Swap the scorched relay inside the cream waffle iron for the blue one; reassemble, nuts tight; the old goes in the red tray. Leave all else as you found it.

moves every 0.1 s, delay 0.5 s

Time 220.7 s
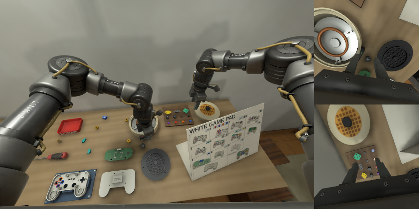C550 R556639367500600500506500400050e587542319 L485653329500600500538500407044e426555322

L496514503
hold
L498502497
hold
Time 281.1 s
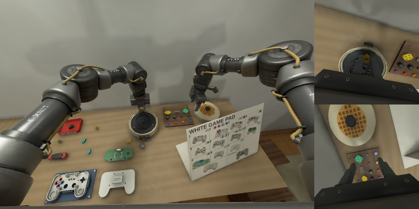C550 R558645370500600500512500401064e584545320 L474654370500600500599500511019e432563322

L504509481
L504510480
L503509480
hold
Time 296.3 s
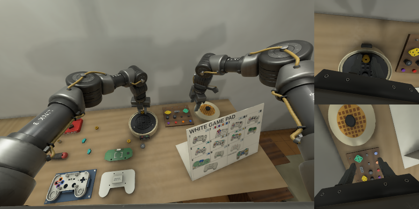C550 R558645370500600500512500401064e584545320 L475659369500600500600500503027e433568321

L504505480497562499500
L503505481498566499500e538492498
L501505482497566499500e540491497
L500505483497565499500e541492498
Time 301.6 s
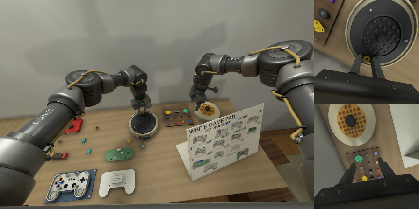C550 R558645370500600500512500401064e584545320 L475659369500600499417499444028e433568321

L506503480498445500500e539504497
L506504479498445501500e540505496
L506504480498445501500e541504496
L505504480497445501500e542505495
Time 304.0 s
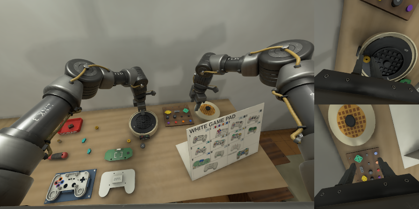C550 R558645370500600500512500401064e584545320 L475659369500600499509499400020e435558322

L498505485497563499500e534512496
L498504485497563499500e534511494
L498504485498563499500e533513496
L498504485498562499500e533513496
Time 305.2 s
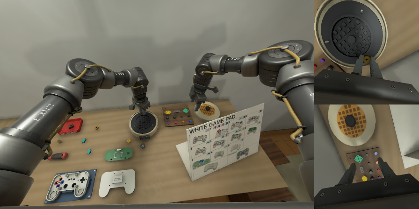C550 R558645370500600500512500401064e584545320 L475659369499600499432500574020e436558322

L497504487498538500508
hold
hold
hold
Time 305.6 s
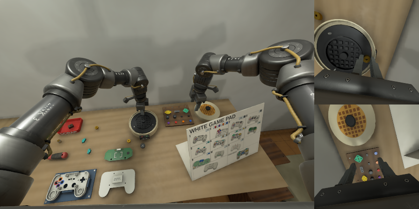C550 R558645370500600500512500401064e584544320 L475659369499600500510500600020e436558322

hold
hold
hold
L497504488
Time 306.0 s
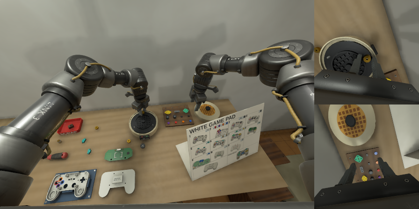C550 R558645370500600500512500401064e584545320 L475659369499600500559500581029e436556322

hold
hold
L498505486498478501500
L498505485498453501500
L498506483497439501500
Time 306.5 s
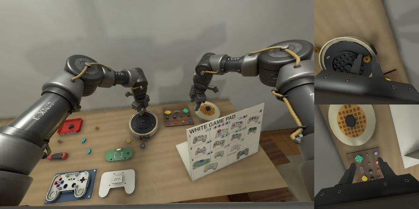C550 R558645370500600500512500401064e584545320 L475659369500600500558500581028e436556322

L499506482497439501500
L502505481497439501500
L504504480498439502500
L504505479497441502500
L505505479497441501500
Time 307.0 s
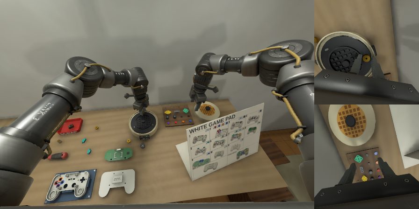C550 R558645370500600500512500401064e584545320 L475659369500600500531500595028e435558322

L505504479498441501500e538509495
L505504479498441501500e539503496
L506503480498441501500e541501496
L506503480498441501500e540505495
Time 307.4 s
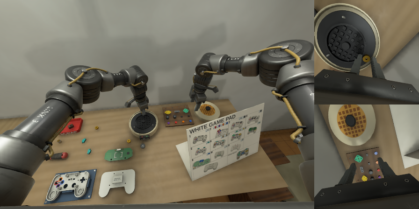C550 R558645370500600500512500401064e584545320 L475659369500600499445500584028e434564322

L506504479498441501500e540505496
L505504480498440501500e539504496
L505504480497440501500e541503495
L506504480497441501500e542505495
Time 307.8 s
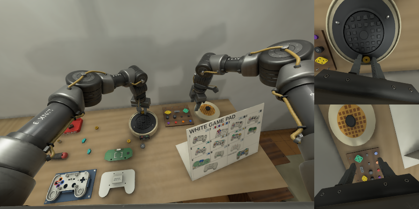C550 R558645370500600500512500401064e584545320 L475659369499600499400500510028e433567321

L506503480498441501500e539506495
L505504479498441501500e539508496
L505504479498441501500e538506495
L506504479497440501500e541505495
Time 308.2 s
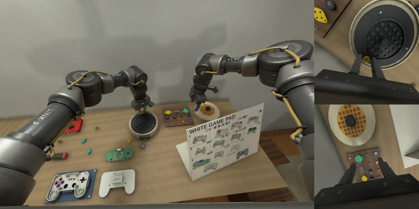C550 R558645370500600500512500401064e584545320 L475659369500600499430499429028e433567321

L506503479498441501500e540504496
L506503480498440501500e540504495
L506503480498441501500e541503495
L506505480498445500472e540504497
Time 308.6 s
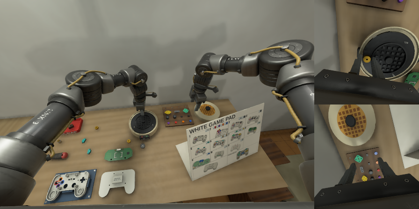C550 R558645370500600500512500401064e584545320 L475659369500600499511499401028e433568321

L505504480498466500500e539503497
L504504480
hold
L505503480497505500500
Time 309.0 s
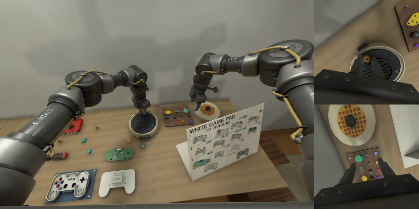C550 R558645370500600500512500401064e584545320 L475659369499600500584500446028e433568321

hold
hold
hold
L504504480498527499500
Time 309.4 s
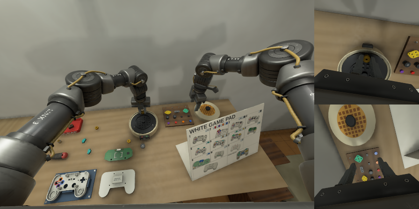C550 R558645370500600500512500401064e584545320 L475659369500600500600500500020e433568321

L503504481498550499500
L501504482497562499500
L500505483497563500500e542492496
L499505484498563500500
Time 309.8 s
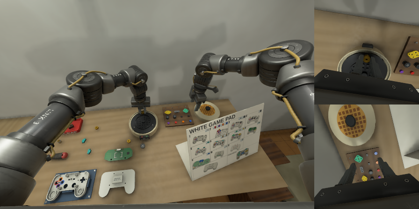C550 R558645370500600500512500401064e584545320 L475659369500600499600500501019e434568321

L498505484498564500500
L498504485497562500500e540503495
L498504485497562500500e538507494
L498504485497562500500e538511495
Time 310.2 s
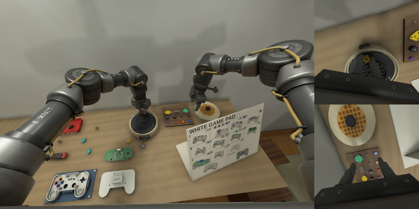C550 R558645370500600500512500401064e584545320 L475659369500600499588500453019e433565322

L498504484497563500500e536509494
L498504484497562500500e536512495
L498504484497563500500e536513495
L498504484497562499500e533512495
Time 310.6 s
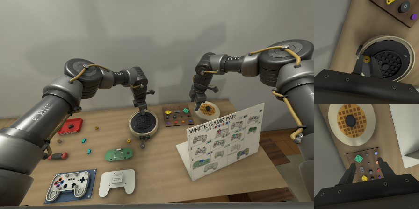C550 R558645370500600500512500401064e584545320 L475659369500600499525499403019e435559322

L498504484497562499500e534511495
L498504484497562500500e536511494
L498504484498562500500e534513496
L498504484498563499500e533512496
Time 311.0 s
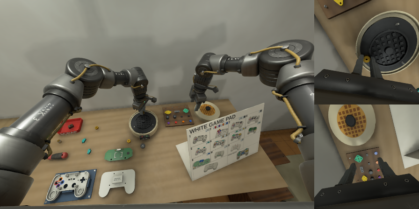C550 R558645370500600500512500401064e584545320 L475659369499600499445499416019e436558322

L498504484497562499500e534511495
L499504484497562500500e536512495
L499504484497563500500e536512495
L498504484497563500500e535512495
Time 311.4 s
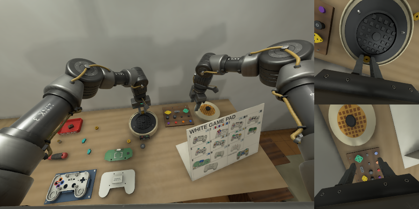C550 R558645370500600500512500401064e584545320 L475659369499600499401499483019e436558322

L498504485497561500500e536510494
L498504485498488501500e535510495 B500500500
hold
hold
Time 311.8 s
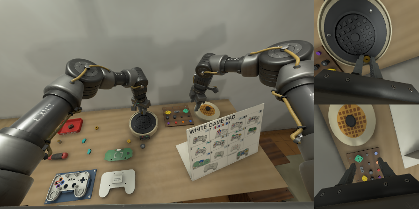C550 R558645370500600500512500401064e584545320 L475659369499600500421500561019e435559322

hold
hold
L498504485498501500511
hold
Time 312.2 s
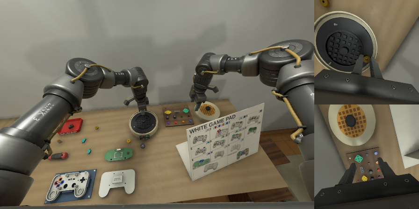C550 R558645370500600500512500401064e584544320 L475659369499600500466500594020e436558322

L498504485498501501500
hold
hold
L498508485
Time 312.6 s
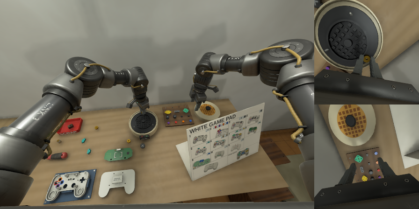C550 R558644370500600500512500401064e584544320 L475658369499600500442500581019e436557322

hold
hold
L498506478
hold
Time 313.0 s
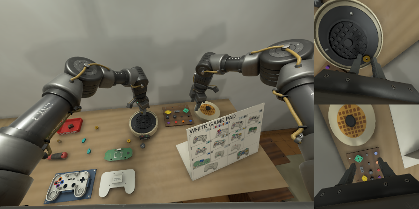C550 R558644370500600500512500401064e584545320 L475658369499600500441499580030e436558322

hold
hold
hold
hold
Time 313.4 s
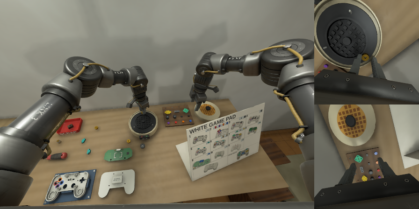C550 R558644369500600500512500401064e584544319 L475658370499600501440499580030e435557322

L496502488
L495503486
L496504484
R498500495
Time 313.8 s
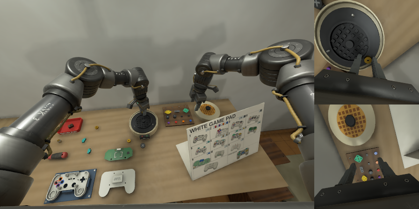C550 R558644370500600500512499401064e584544320 L476659368499600499441500581030e436558322

hold
hold
L499507484
L498505486
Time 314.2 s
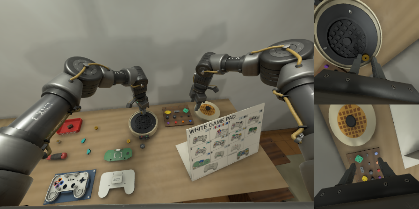C550 R558644369500600500512500401064e584544319 L474658370499600501440499580030e435557321

L498500486
L497494485498500500500
L494490481498492500500
L490490475499481501500
